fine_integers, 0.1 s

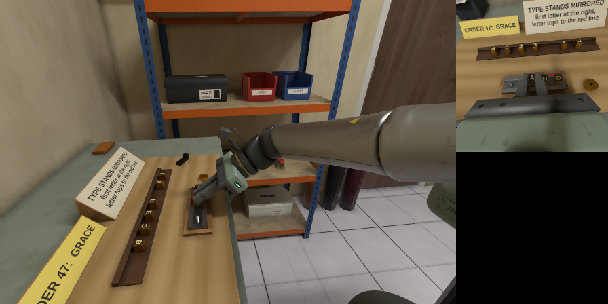R 689 -136 61, 81 1 -59, 1 -100 0, 13. Camera 653 271 376, -8 -89 -44, -99 10 -2
68897,-13594,6097,-27940,-66,-14280,1338

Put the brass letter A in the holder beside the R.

68784,-13726,5467,-27943,-43,-14294,934
